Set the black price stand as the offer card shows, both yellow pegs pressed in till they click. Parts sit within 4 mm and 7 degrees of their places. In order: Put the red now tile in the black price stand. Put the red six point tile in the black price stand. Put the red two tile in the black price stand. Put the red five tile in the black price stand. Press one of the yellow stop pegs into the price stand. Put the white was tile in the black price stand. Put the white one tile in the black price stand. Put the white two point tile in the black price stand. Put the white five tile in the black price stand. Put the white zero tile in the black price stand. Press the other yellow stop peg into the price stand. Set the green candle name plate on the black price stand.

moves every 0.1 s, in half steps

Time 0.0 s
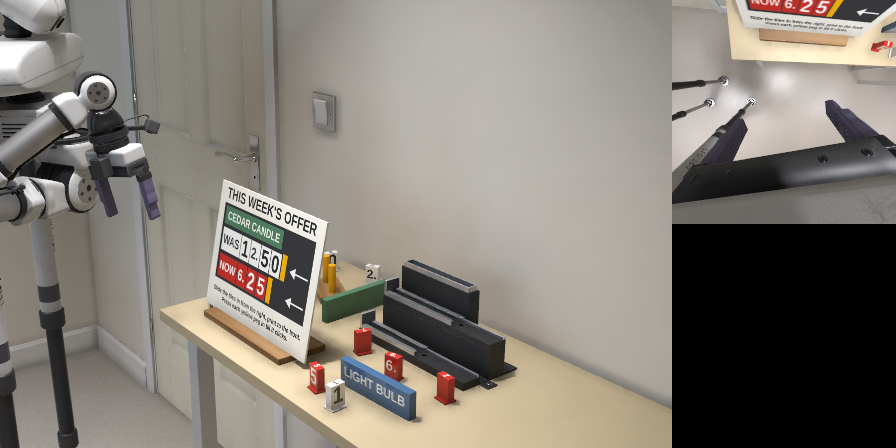C518 R407622644521598503578485440110e325618617

hold
R500494500
R500480500e500480500
R500464500e500464500
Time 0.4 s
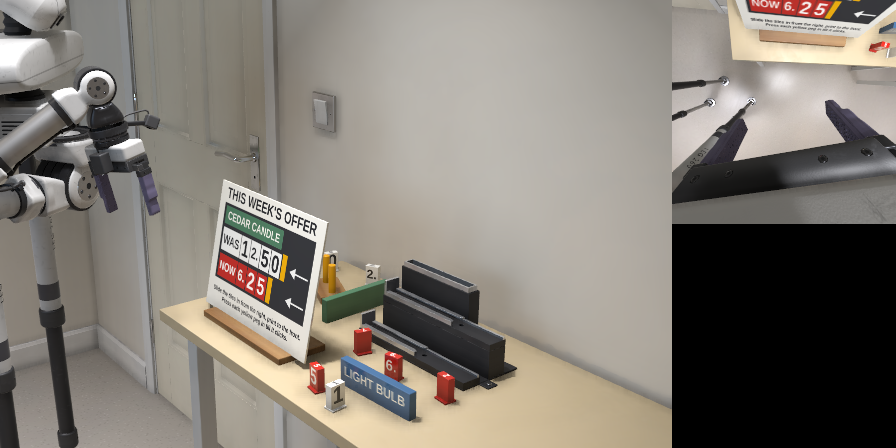C518 R407619644521598503578485440110e326616617

R500456500e500456500
R500456500e500456500
R500464500e500462500
R500478500e500476500
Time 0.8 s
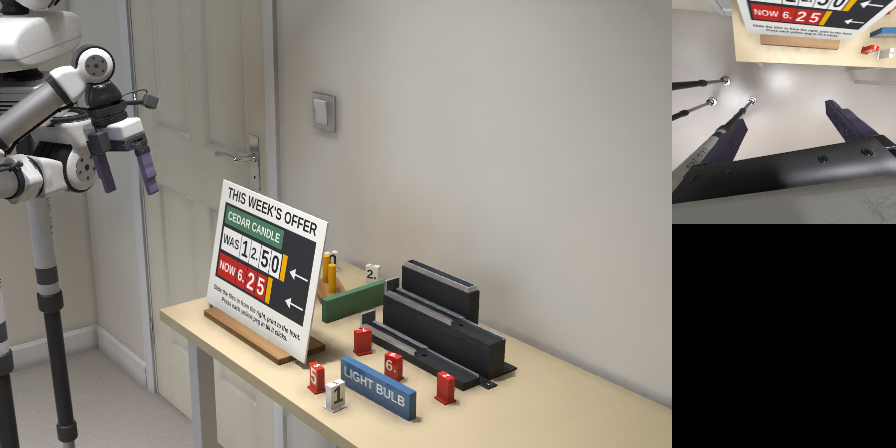C518 R407610644521598503578485440110e326607617

hold
R500500500
hold
hold
hold
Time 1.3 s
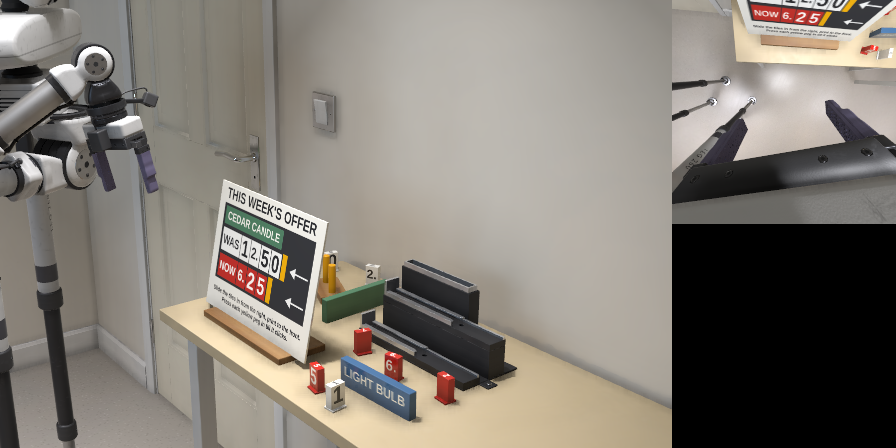C518 R407610644521598503578485440110e325606617

Re513514494
Re526524489
hold
hold
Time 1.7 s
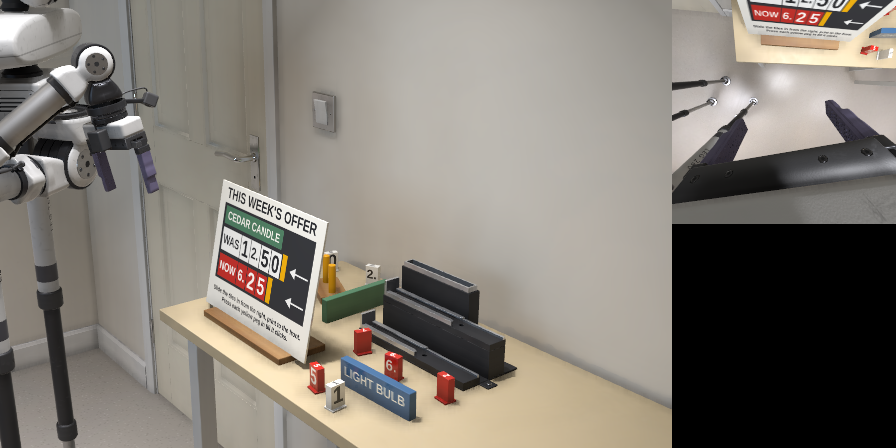C518 R407610644521598503578485440110e329609616

hold
B501499500
B503496500
B506491500
B509486500
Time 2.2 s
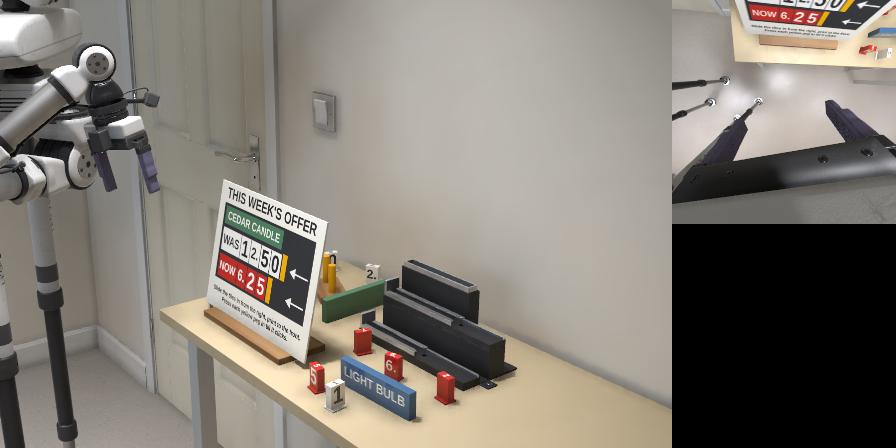C518 R408610642521598503578485440110e330609614

B512482500
B516478500
B519473500
B521470500
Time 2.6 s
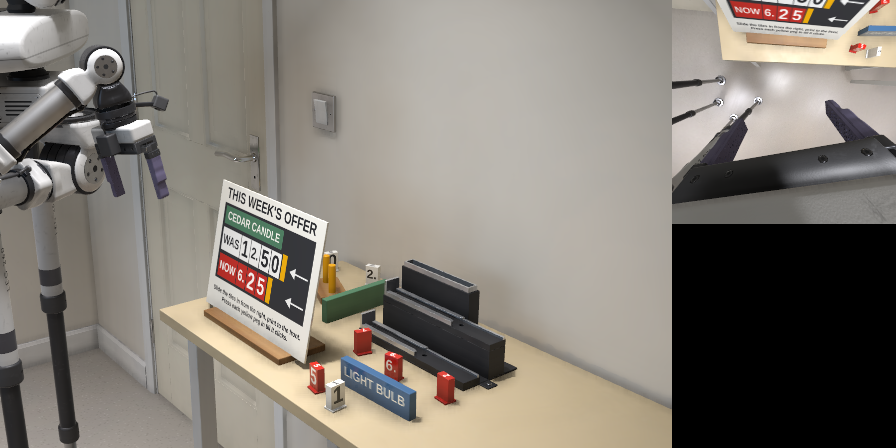C518 R415610632521598503578485440110e336609604

B523467500
B525464500
B527461501
B528459501
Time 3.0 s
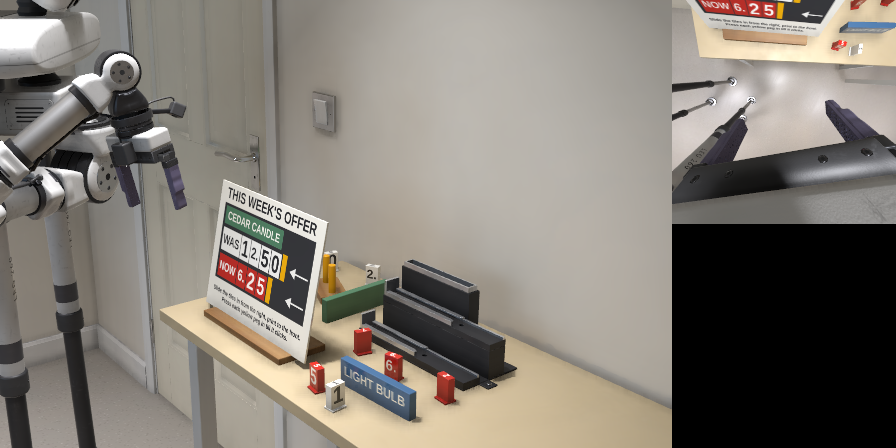C518 R425610616521598503578485440110e347609588

B529458500
B530458500
B530457500
B529457500
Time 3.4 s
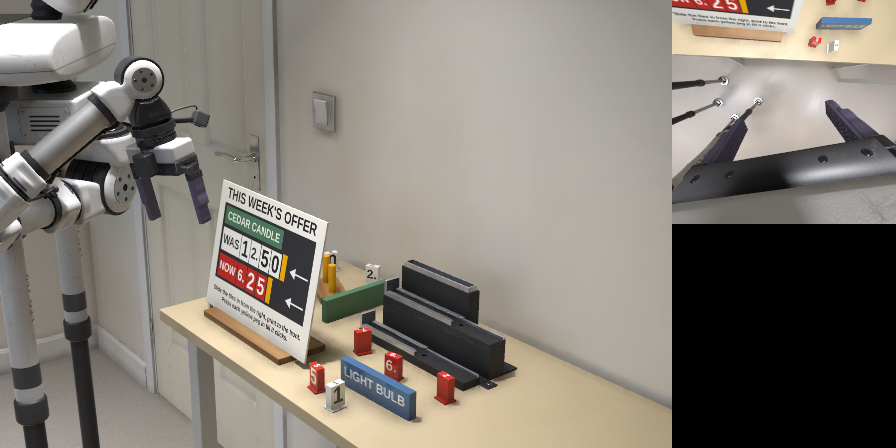C518 R438610597521598503578485440110e359609569

B529459500
B528460500
B526462501
B524464501
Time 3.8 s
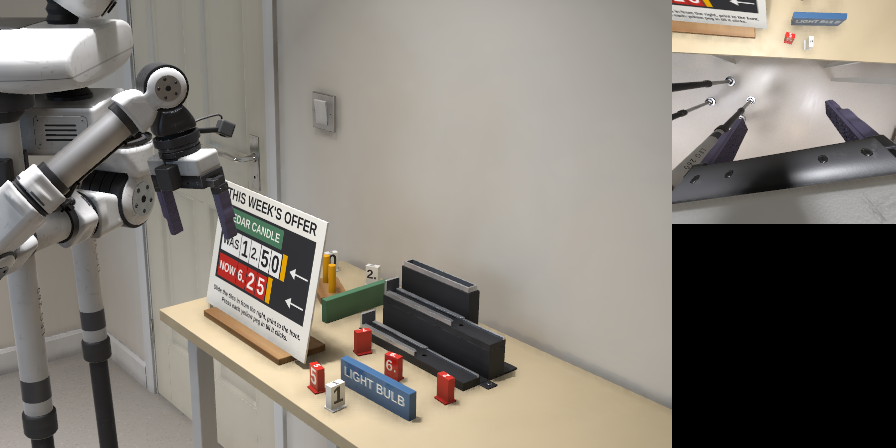C518 R450610579521598503578485440110e371609551

B523468500
B521471500
B518475500
B515478500
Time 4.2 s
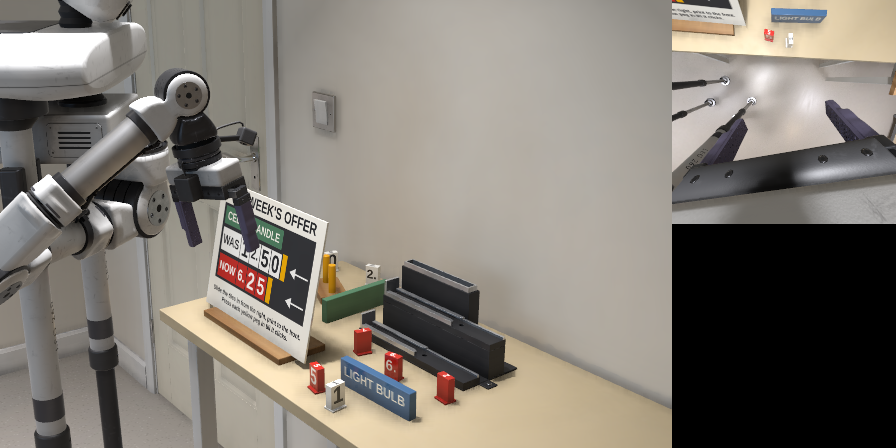C518 R459610566521598503578485440110e380609538

B511483500
B508487500
B505492500
hold
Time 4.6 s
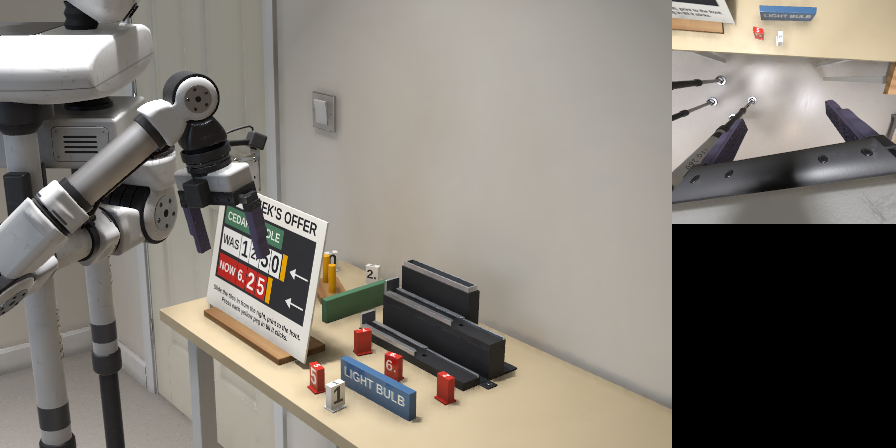C518 R462610560521598503578485440110e384609532

hold
hold
R503480506500498500460e494470503
R508460515500494500460e491434509
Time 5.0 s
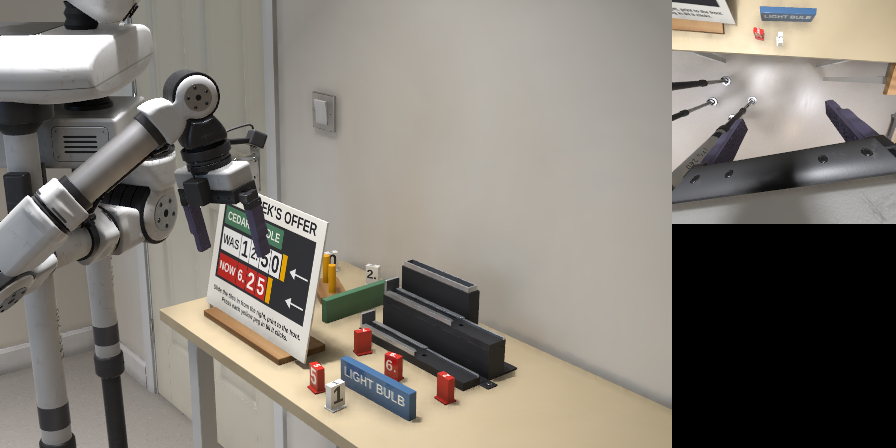C518 R463608561521598503579485440110e383606532

R517452537502486500460e492412513
R527454556504478499500e504410515
R528464562506470499460e508418517
R528474560508466499461e512436514
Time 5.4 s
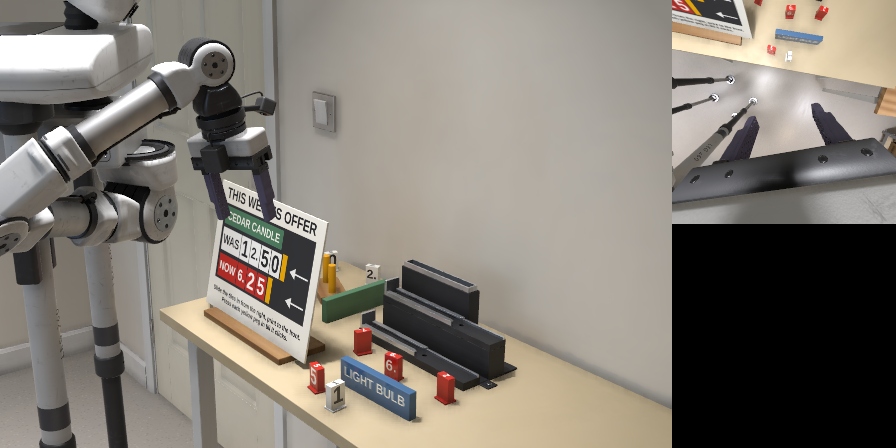C518 R468599571520598508587486453067e384587536

R524482558508464497500e530466500
R523488556508462499500e546490486
R521492553506462499500
R519492553506464501500
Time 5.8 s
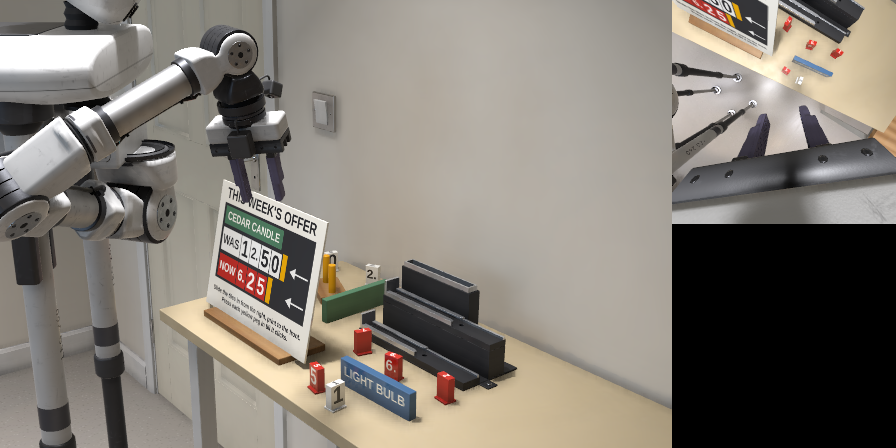C518 R473596583517597518597487478043e393582534

R517494555508464501500
R519496555508464501500
R517498555506464501500
R517498555506462503500e567494495
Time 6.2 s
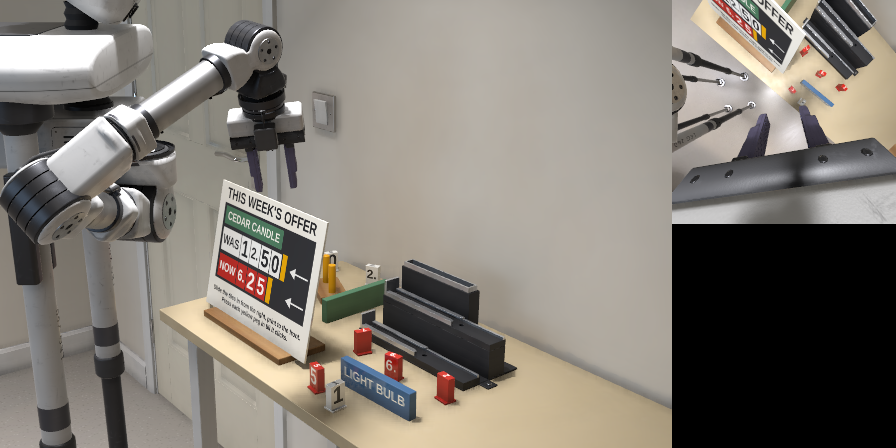C518 R476595596510596527599489505043e408582532

R515498554506462503500
R515500554506464503500
R513502554506464503500
R513504554505464505500
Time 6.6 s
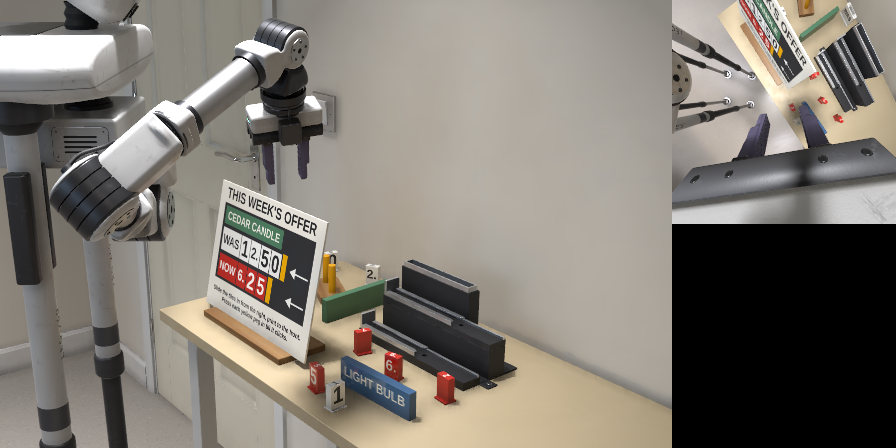C518 R480595608499595532594490533043e424581532

R513504554505464505500
R513504554505464505500e573496516
R511504554505464505500e572496520
R509506554505464505500e575500524
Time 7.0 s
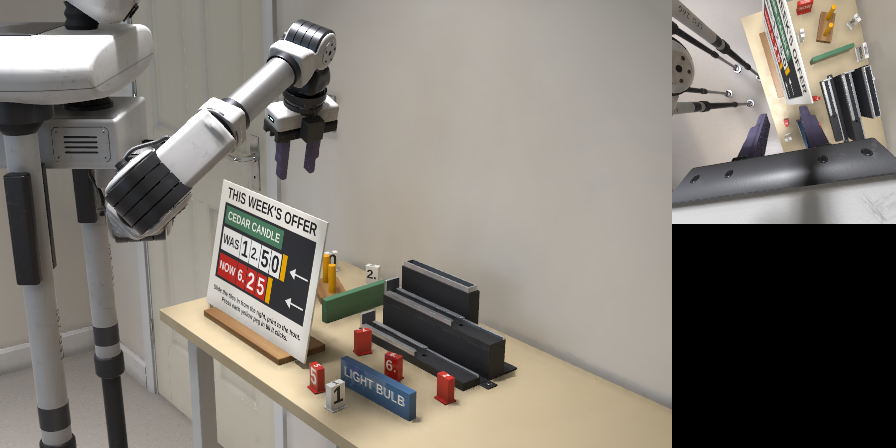C518 R482596620486593533582492557043e441580536

R509508554503462505500e577502527
R509508552503462505500e576500533
R509508552503464505500
R505508549503468505500
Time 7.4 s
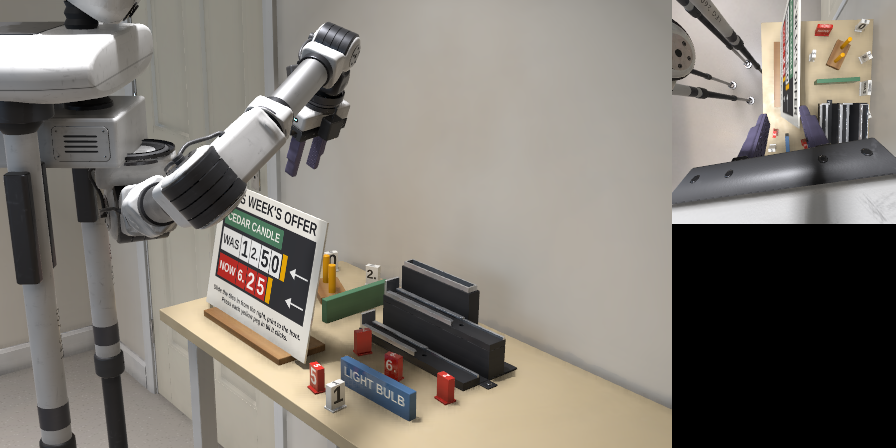C518 R484597630475592530565493575043e458580543

R504504531501480504500
hold
hold
hold
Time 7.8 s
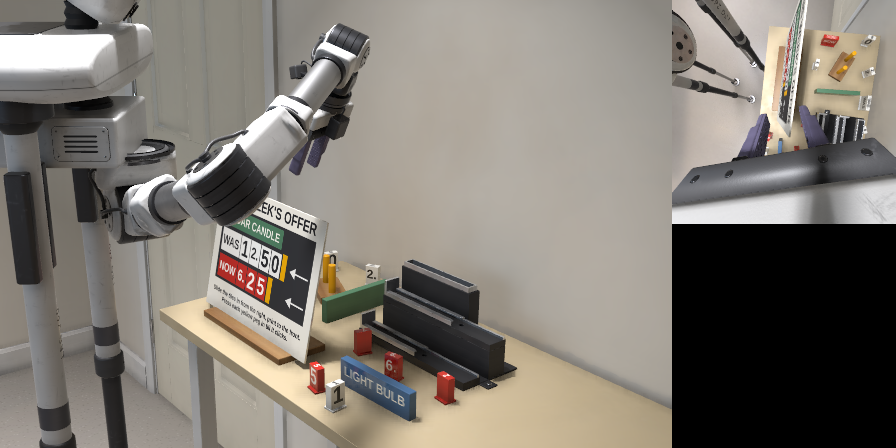C518 R484598635469591527556494583043e463581546

hold
hold
R503506523502484502500
R506510543501468504500
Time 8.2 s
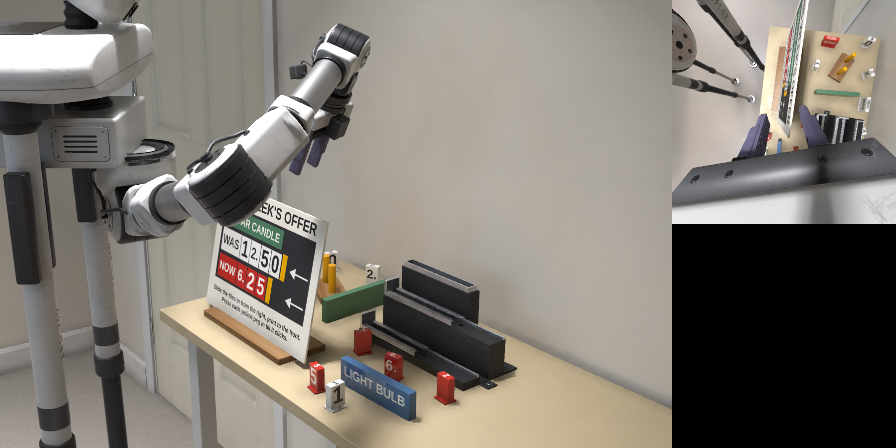C518 R484598637467591526552494585043e466581548

R507512551501464506500
R505514551499464506500e563502557
R503514549499462506500e560502563
R503514549499462506500e558506564
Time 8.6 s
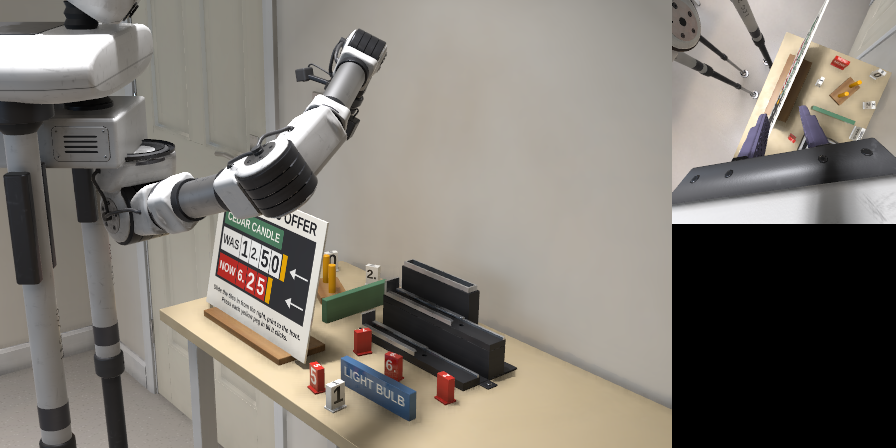C518 R486601648457589515526496596043e480582561

R505514551501464506500e555508568
R503516549499464506500
R501518549499464506500e543500570
R501518549499464506500e529482567
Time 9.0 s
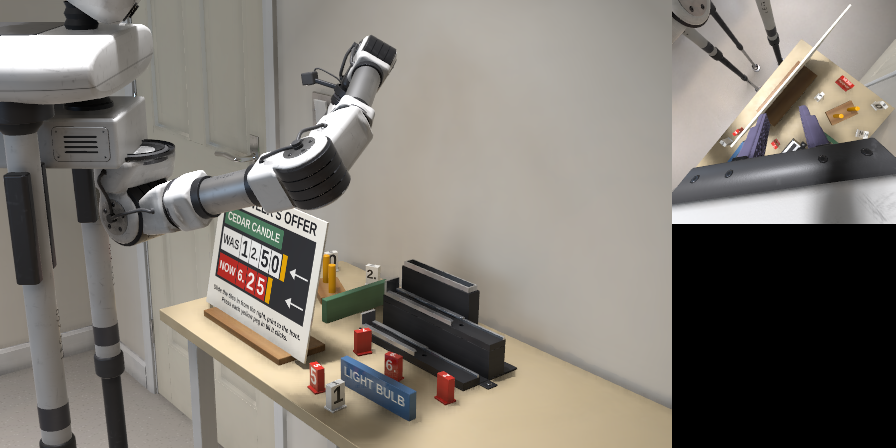C518 R486605659450587502498497600043e491583576

R502518547497464506500e528484573
R502518547497464504500e532502577
R501520549497464504500e528502576
R499522548497464506500e518488577
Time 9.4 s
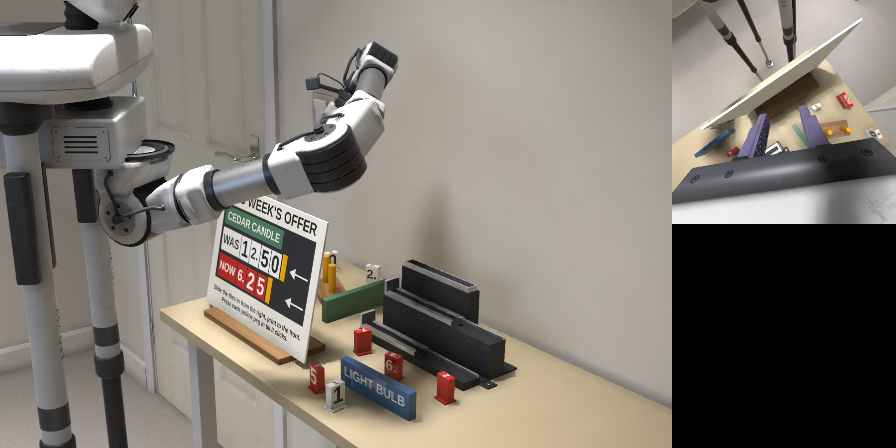C518 R487609670448584486471499596043e498582592

R499526554495464503500e517492585
R497534564495466503500e518504593
R494544576497472504500e515514597
R490552585500480502500e507508596
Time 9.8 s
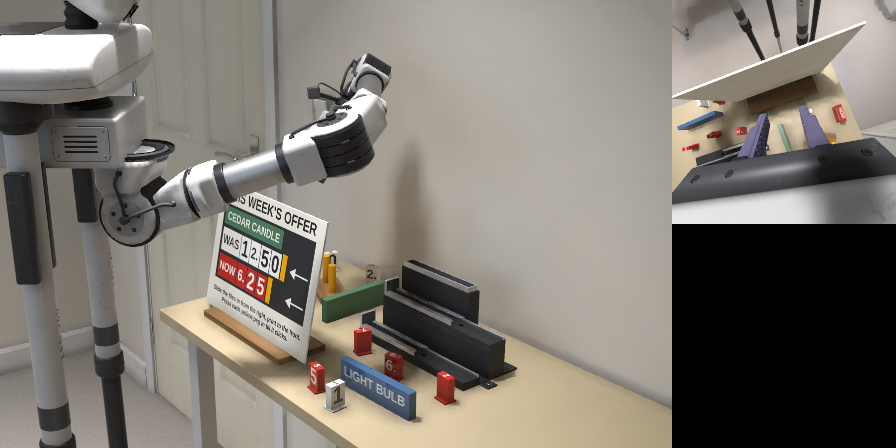C518 R486616684451582470448500585043e501582613

R486558587500490500500e500502589
R482562584e499514581
R477570578e500530573
R476576573e499536564
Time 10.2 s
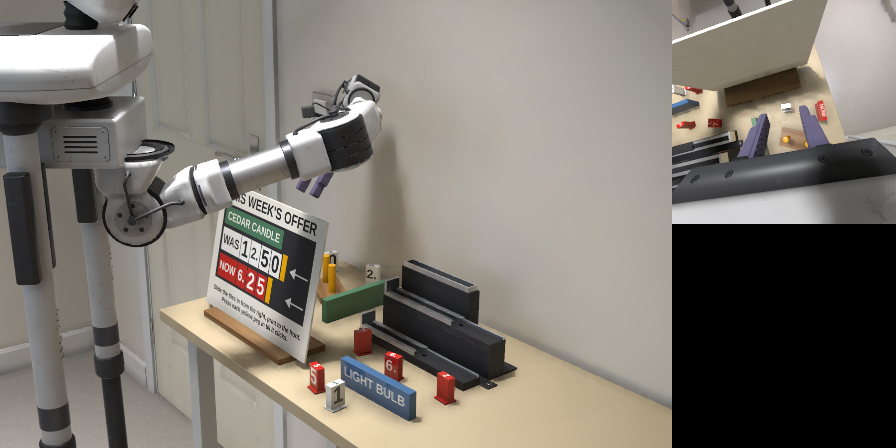C518 R483628700452582467444500583043e501586631

R473580567
R470584558
R467590548
R469588536
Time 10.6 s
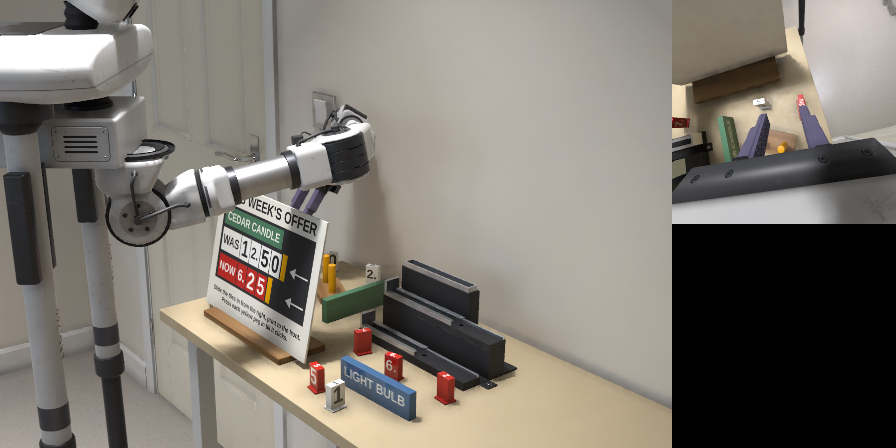C518 R475648715452582468444500583043e501596644

R481554520
R493518505
R500500500
hold
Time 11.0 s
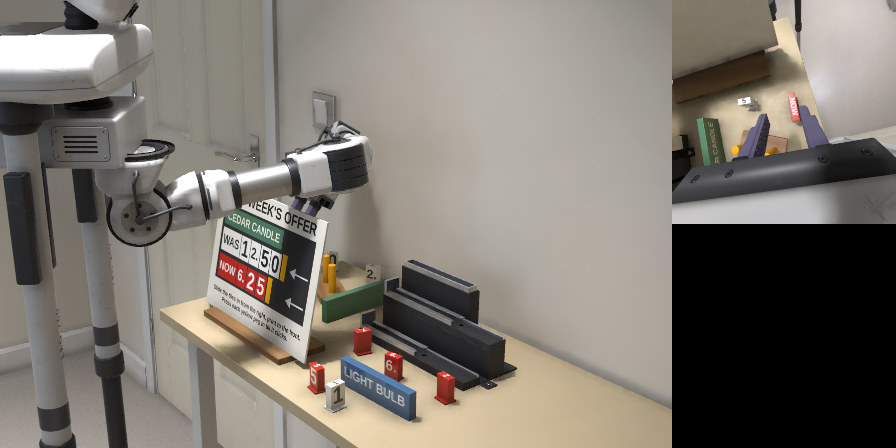C518 R473656717453582468444500583043e500600646

hold
hold
Re496476501
Re489448509
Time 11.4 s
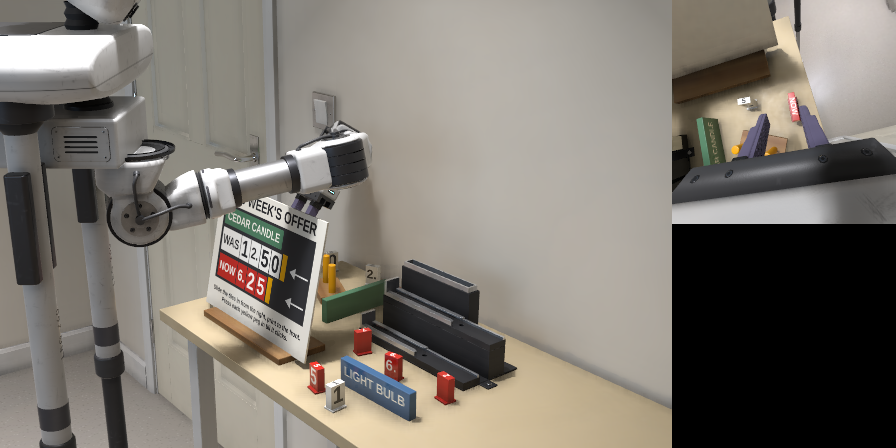C518 R473656717453582468444500583043e500598646

R500500500e482434512
Re480438515
R500500500e475438517
Re471438520
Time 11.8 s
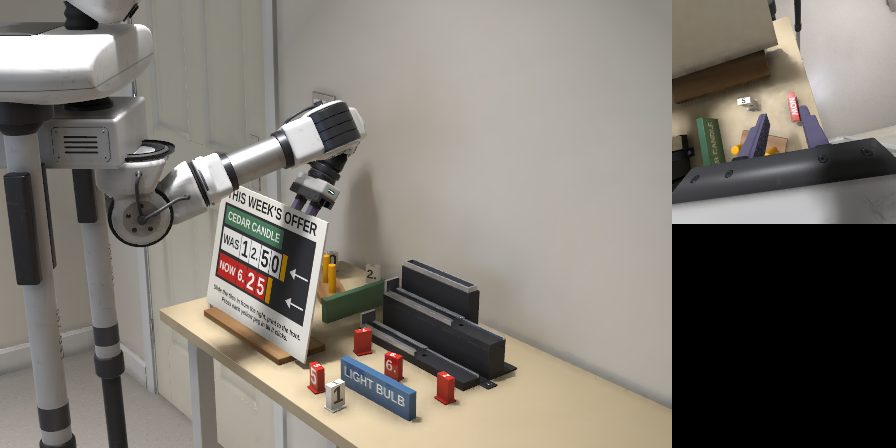C518 R473656718453582468444500583043e496584649

Re469442522
Re469450522
Re477466517
hold
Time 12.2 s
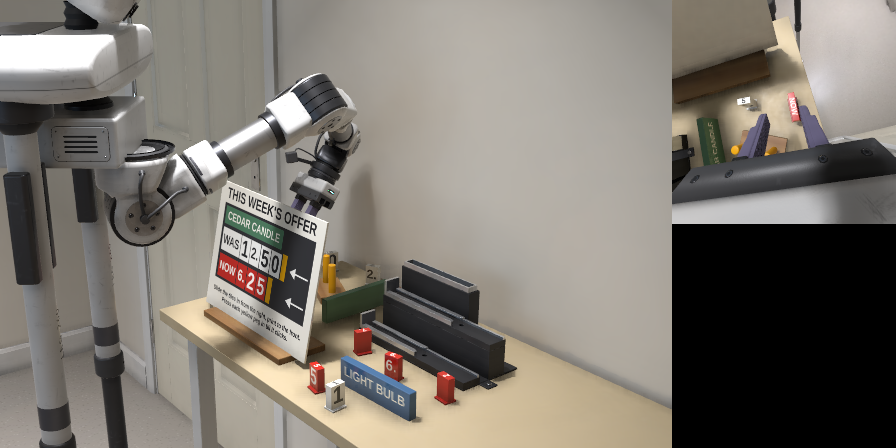C518 R473656718453582468444500583043e490573653

R500500500
hold
hold
R490536503e516536502
R481570505e532576500
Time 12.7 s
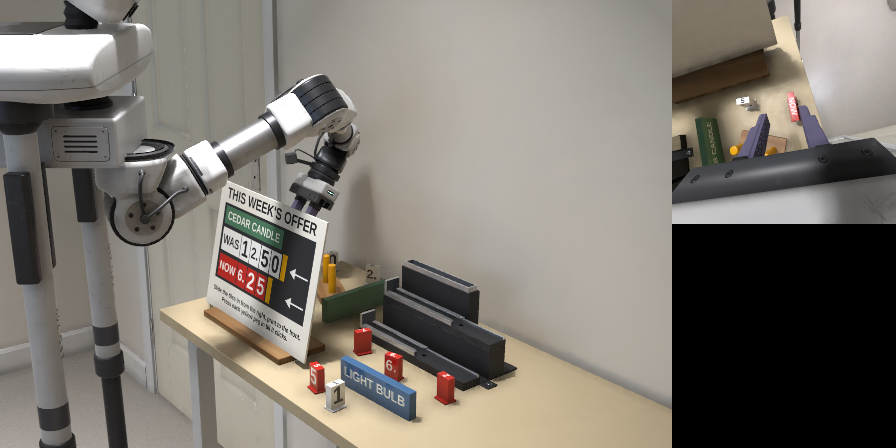C518 R472658718453582468444500583043e491576653

R483572504e531576498
R488552500e521556497
R492528499500500500500e510532497
hold
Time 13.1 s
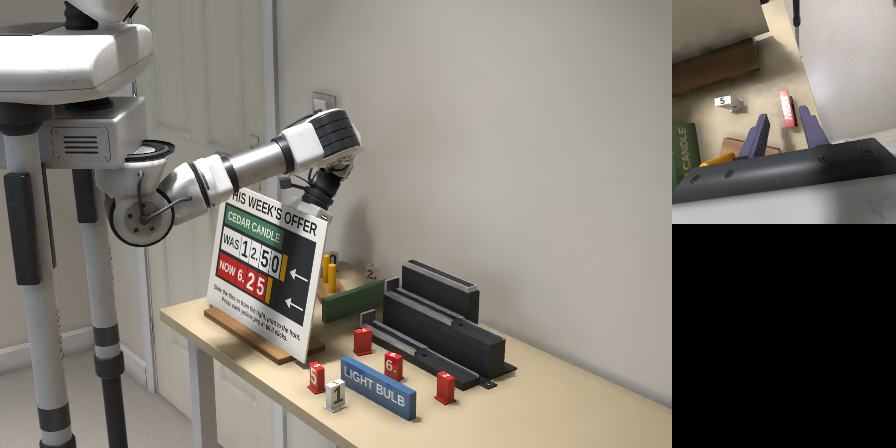C518 R469670718452582468444500583043e495589653

hold
hold
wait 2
R489524494
R477546491
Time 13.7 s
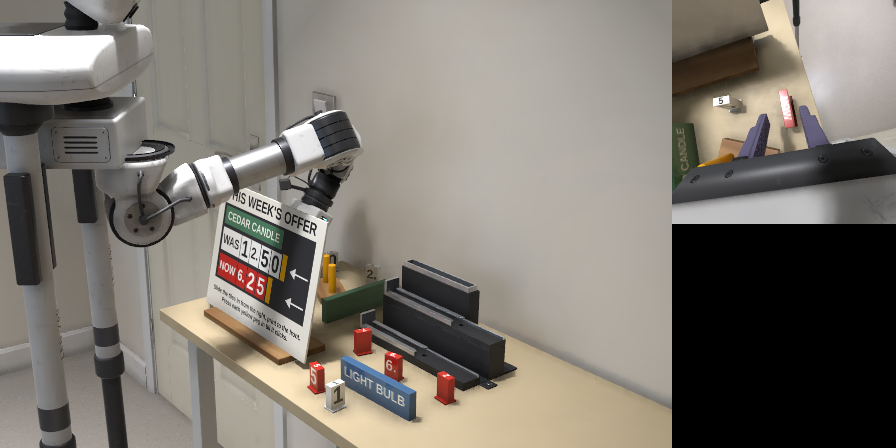C518 R468672718453582468444500583043e496590653

R475550491
R479542491
R487530494
R492520497500502500500
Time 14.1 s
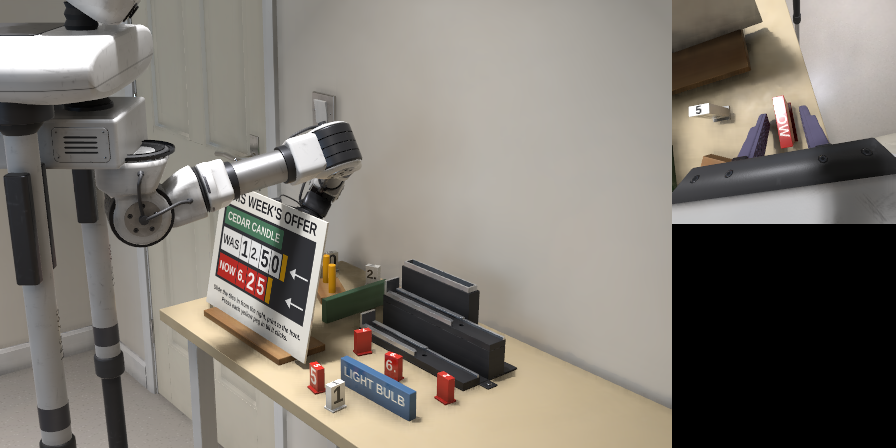C518 R464681716452582468444500583043e497594653

R498510500
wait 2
R500500500500500500460
R500500500500500500460
R500500500500500500460
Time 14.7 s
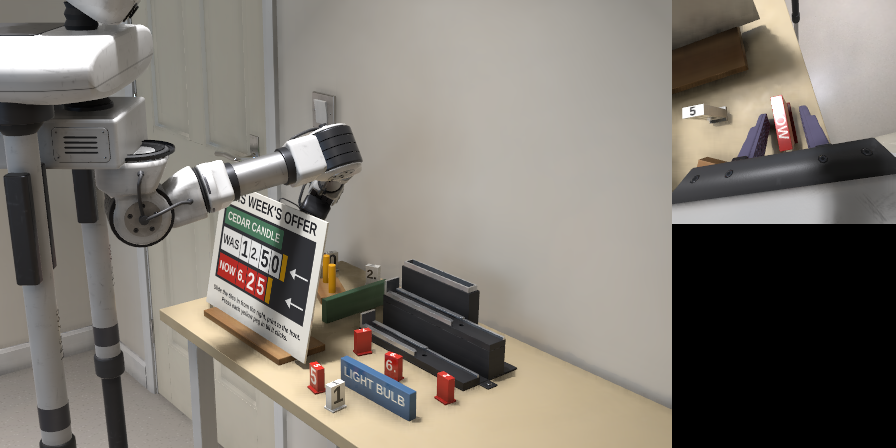C518 R464683716452582468445500583043e497595653

hold
R500500500500500500465
hold
hold
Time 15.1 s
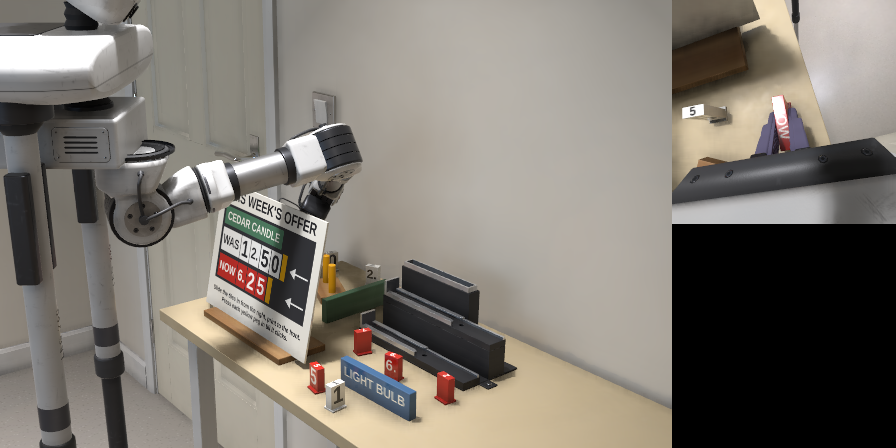C518 R464683716452582468445500583013e497595653

hold
R500496500
R500478498e499482496
R503456496e497466490
R512440485500504500500e502458470
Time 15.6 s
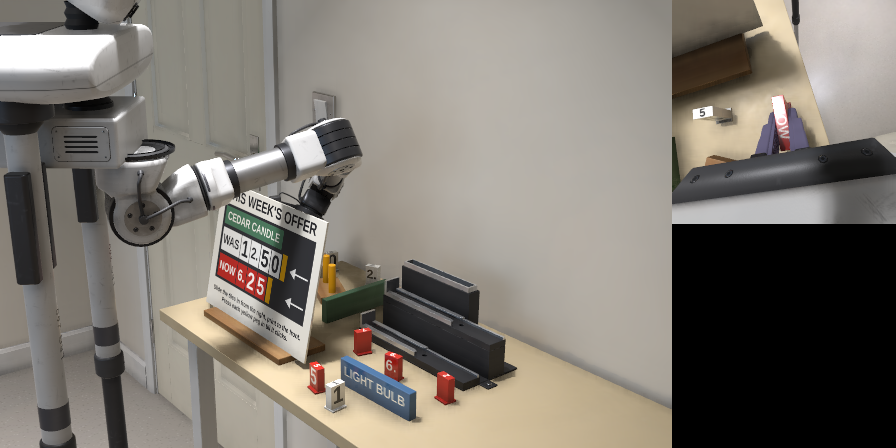C518 R464678716452582468445500583013e497591652

R522432469500510500500e507452450
R539436451500518500500e517464420
R551448434500526500500e522478396
R556462427500532502500e522494382
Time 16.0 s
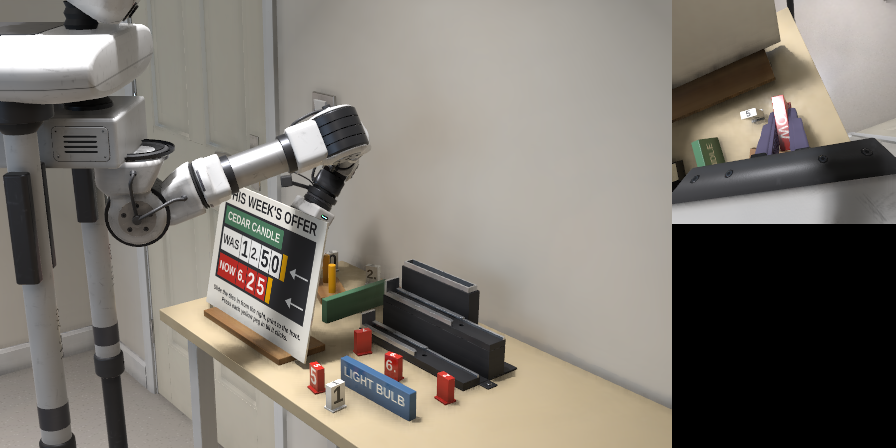C518 R472665705449582475456500590013e500583635

R559472425500536502500e516504381
R559480425498538502500e507502386
R559484423498536500500e501510387
R561490424500536500500e493510390
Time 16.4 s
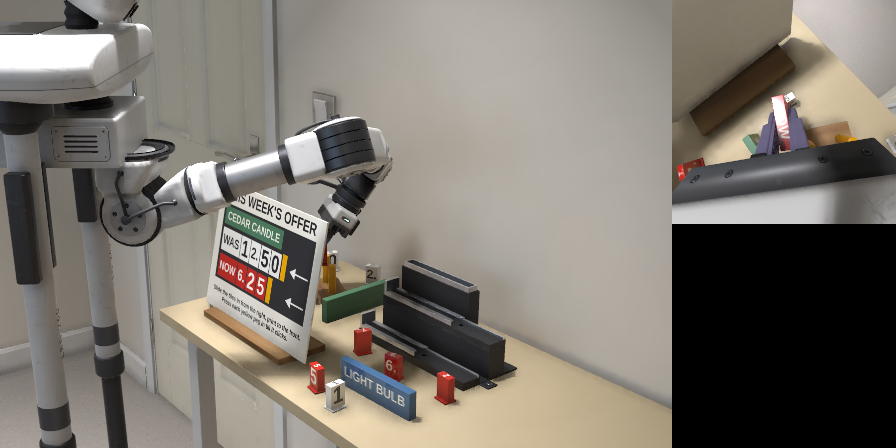C518 R485660689444582490483500599013e502584610

R563494424500538500500
R563496424500538500500
R563496424500536500500
R563500424500536500500e472494426
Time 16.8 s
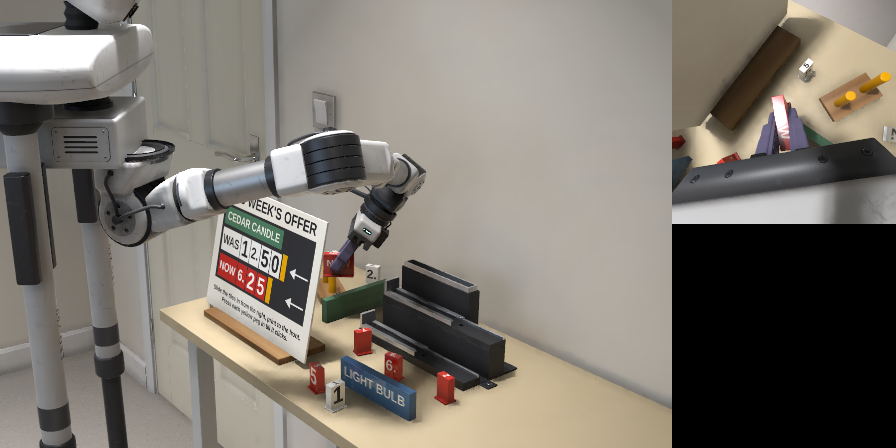C518 R499659672443582507512500599013e497584588

R563504424500536500500e471494433
R563506424498536500500e470498437
R565508424498538500500e472504442
R565510424500538500500e471506446
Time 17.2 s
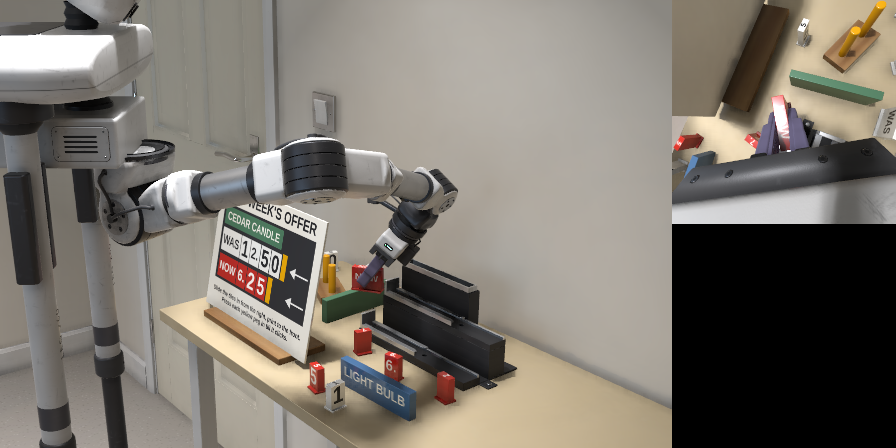C518 R513660655447582522539500592013e491584574

R565512424500536500500e472508452
R565516424500536500500e475512458
R565518424500538500500e479514463
R565522422500536500500e481520465
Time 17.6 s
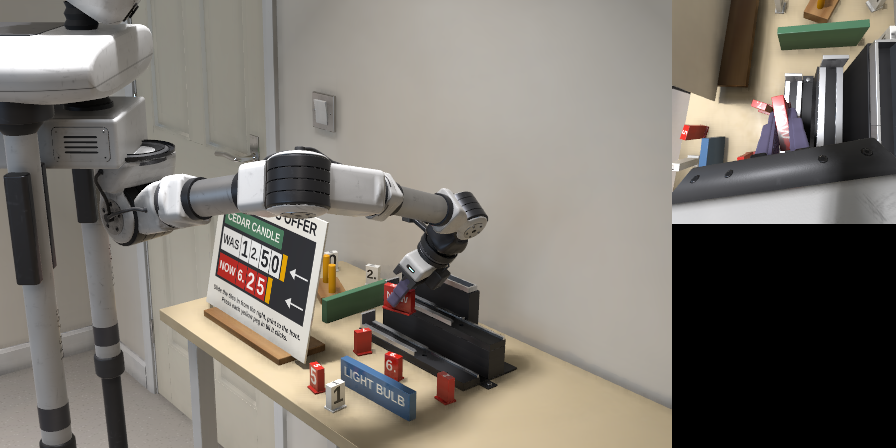C518 R528663638456582537564500577013e485586565

R563526424500534500500e486522472
R558534431498526500500
R551538440498518500500
R534540460500510498500
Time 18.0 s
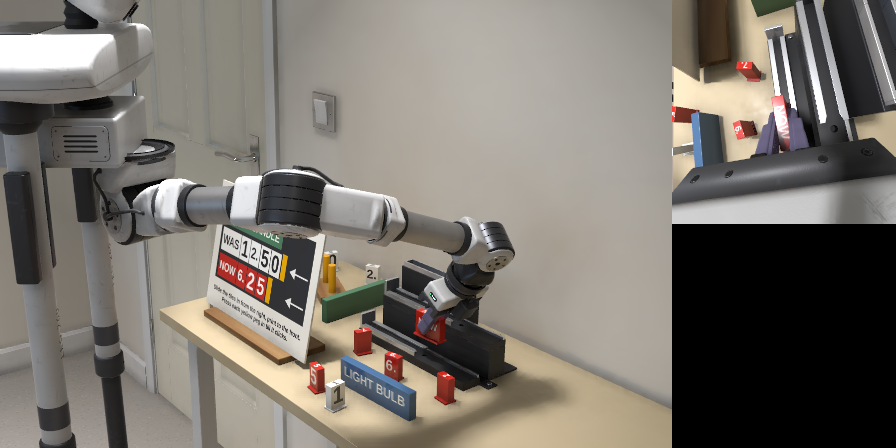C518 R540670623464582545578500563013e484593560

R517540478
R505524493500502500500
hold
R500500500
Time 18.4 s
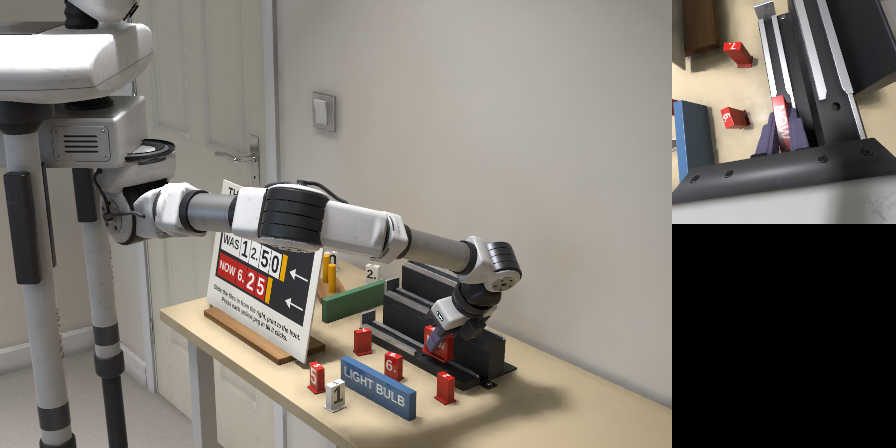C518 R543675620465582546579500561013e485597560

hold
R500502500
R500510502498498498500
R497520506
R495520509498500498500
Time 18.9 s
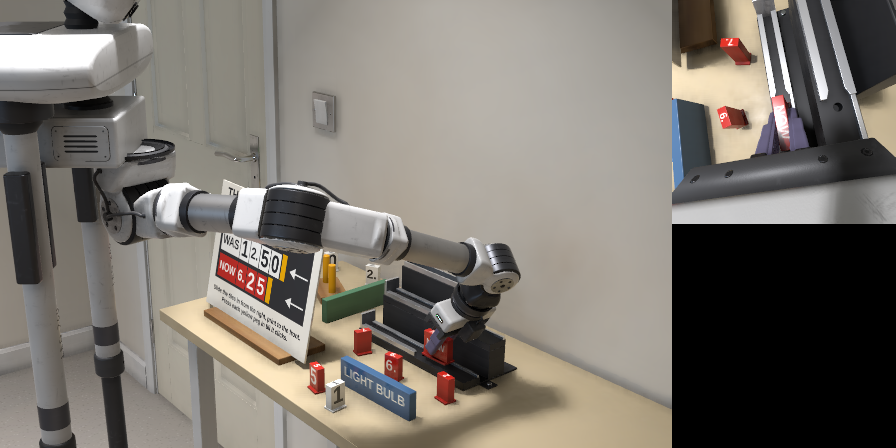C518 R542677620465582545579500562013e485598560

R492514511
R490506513
R486504516
R483504522
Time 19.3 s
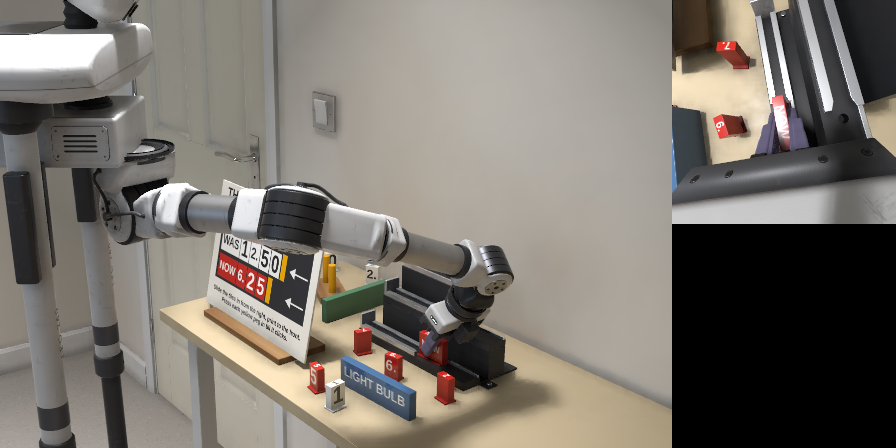C518 R541679622466583545579499561013e484597560

R478504527e500490502
R468504540e499484504
R461506551e499484504
R451506564e501482506
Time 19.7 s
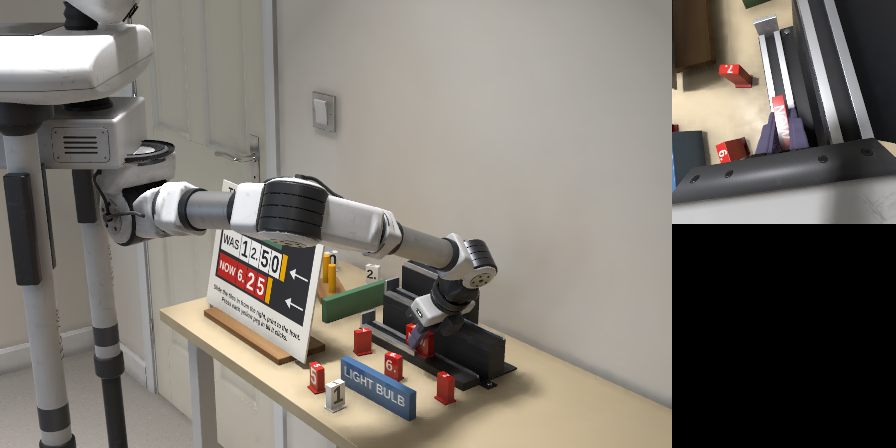C518 R534679631466583545579499561013e484594560

R444506573
R444506573
R447506565
R459506549
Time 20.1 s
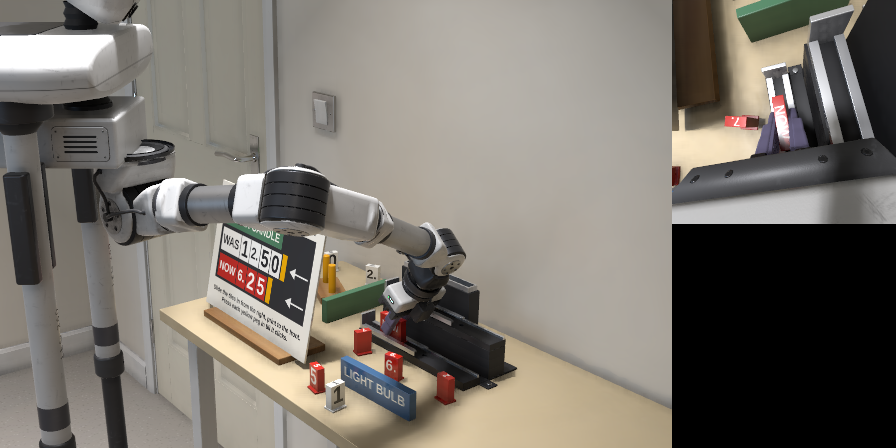C518 R523679646466583545579499561013e485591562

R473506533
R480508526
R483508522498500500510
R490508513498500500508
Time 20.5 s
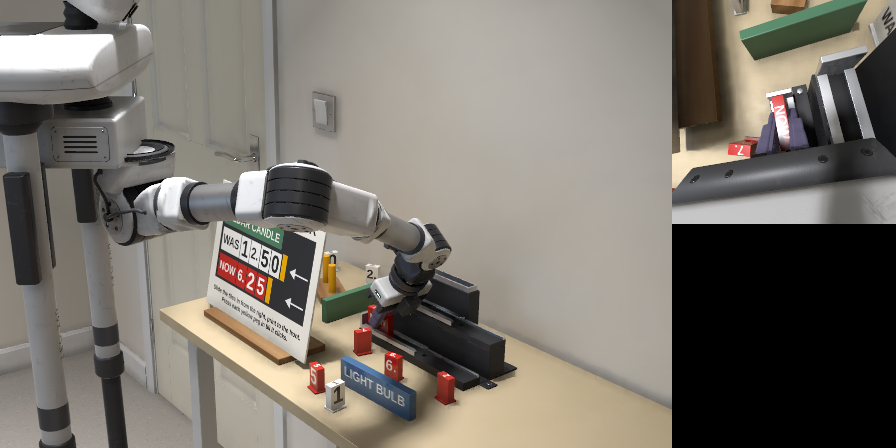C518 R518679652466582545579499561013e486590564

R495508505
hold
hold
hold
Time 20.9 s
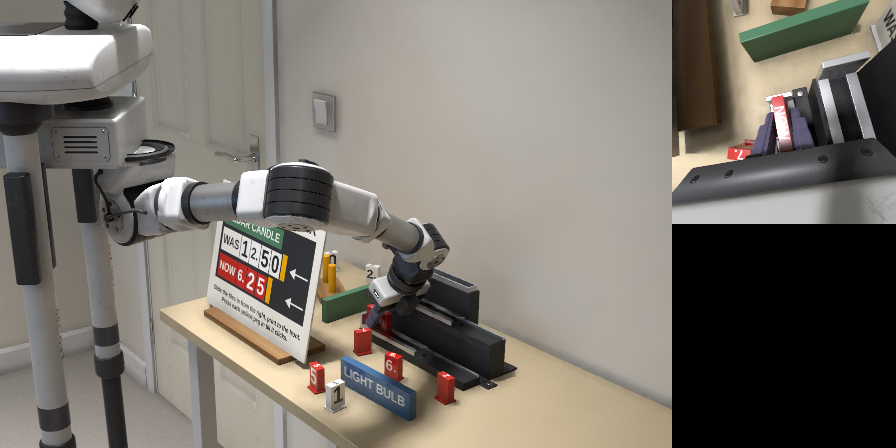C518 R518679653466583545579499561021e486590564

hold
hold
R498482500
R498458500500500500537
